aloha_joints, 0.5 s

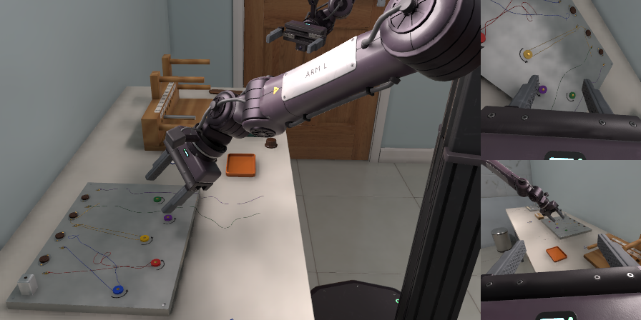R joints 12 76 -76 92 18 63 -143, 327 -233 1039, 25 96 -7, 96 -25 10, 110. L joints -10 46 -36 95 10 -37 -75, 454 316 883, 64 13 -76, 67 -57 47, 66. Torso joints 945. Base. Camera 113 944 1327, 25 -84 -48, -96 -29 0
[-0.175, 0.810, -0.625, 1.652, 0.176, -0.639, -1.306, 0.60, 0.214, 1.322, -1.323, 1.608, 0.308, 1.095, -2.495, 1.00, 0.945, 0.000, 0.000, 0.000]

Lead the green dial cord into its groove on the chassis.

[-0.204, 0.919, -0.795, 1.744, 0.317, -0.657, -1.601, 0.60, 0.215, 1.321, -1.323, 1.608, 0.308, 1.095, -2.494, 1.00, 0.945, 0.000, 0.000, 0.000]
